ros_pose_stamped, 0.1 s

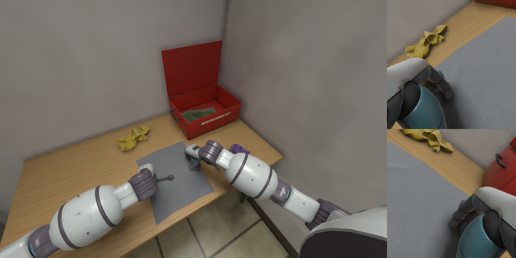R 561 -111 821, 2 -1 -100, 95 32 1, 70, tips 21 14 153, 30 102 155, 6 106 154. L 494 115 821, 1 1 -100, -97 -26 -1, 71, tips 21 -13 153, 30 -102 155, 6 -107 154. Base. Head -12 45. Camera 113 -17 1546, 69 -15 -71, -21 -98 0
right_pose: {position: {x: 0.5611, y: -0.1110, z: 0.8212}, orientation: {x: 0.583, y: 0.813, z: 0.001, w: 0.009}}
right_gripper: {position: 0.0695}
right_thumb: {thumb_x: 0.0211, thumb_y: 0.0139, thumb_z: 0.1535}
right_index: {index_x: 0.0296, index_y: 0.1016, index_z: 0.1547}
right_middle: {middle_x: 0.0056, middle_y: 0.1061, middle_z: 0.1540}
left_pose: {position: {x: 0.4944, y: 0.1153, z: 0.8207}, orientation: {x: -0.793, y: 0.609, z: -0.002, w: 0.006}}
left_gripper: {position: 0.0711}
left_thumb: {thumb_x: 0.0207, thumb_y: -0.0127, thumb_z: 0.1534}
left_index: {index_x: 0.0300, index_y: -0.1020, index_z: 0.1545}
left_middle: {middle_x: 0.0057, middle_y: -0.1066, middle_z: 0.1540}
base: {forward: 0.0000, left: 0.0000, turn_left: 0.000}
head: {pan: -0.211, tilt: 0.786}

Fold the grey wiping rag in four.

right_pose: {position: {x: 0.5626, y: -0.1111, z: 0.8180}, orientation: {x: 0.583, y: 0.813, z: 0.005, w: 0.012}}
right_gripper: {position: 0.0507}
right_thumb: {thumb_x: 0.0217, thumb_y: 0.0212, thumb_z: 0.1524}
right_index: {index_x: 0.0296, index_y: 0.0985, index_z: 0.1542}
right_middle: {middle_x: 0.0056, middle_y: 0.1027, middle_z: 0.1541}
left_pose: {position: {x: 0.4962, y: 0.1163, z: 0.8178}, orientation: {x: -0.794, y: 0.608, z: -0.005, w: 0.010}}
left_gripper: {position: 0.0557}
left_thumb: {thumb_x: 0.0218, thumb_y: -0.0186, thumb_z: 0.1528}
left_index: {index_x: 0.0300, index_y: -0.0995, index_z: 0.1545}
left_middle: {middle_x: 0.0057, middle_y: -0.1031, middle_z: 0.1546}
base: {forward: -0.0001, left: 0.0001, turn_left: 0.000}
